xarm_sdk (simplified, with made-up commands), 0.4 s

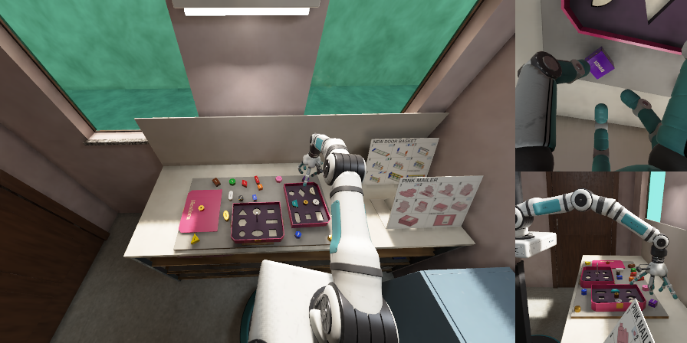R 771 31 103, 0 0 -100, 46 89 0, 51, tips 0 -33 147, 113 -36 129, 19 27 147, -19 27 147, -113 -36 129. Base. Camera 21 202 921, 64 13 -76, 20 -98 0
arm.set_servo_cartesian([771.4, 31.4, 102.9, -180.0, -0.2, 152.7])
arm.set_gripper_position(273)
arm.move_thumb(0.0, -33.4, 146.9)
arm.move_index(112.5, -36.3, 129.0)
arm.move_middle(19.4, 27.2, 147.0)
arm.move_ring(-19.4, 27.1, 146.9)
arm.move_little(-112.7, -36.4, 129.4)
base.move(0.0, 0.0, 0.0)

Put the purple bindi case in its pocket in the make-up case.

arm.set_servo_cartesian([773.7, 31.2, 78.3, -180.0, -0.1, 152.7])
arm.move_thumb(0.0, -33.5, 146.9)
arm.move_index(112.6, -36.4, 128.9)
arm.move_middle(19.4, 27.4, 147.0)
arm.move_ring(-19.3, 27.2, 146.8)
arm.move_little(-112.8, -36.2, 129.0)
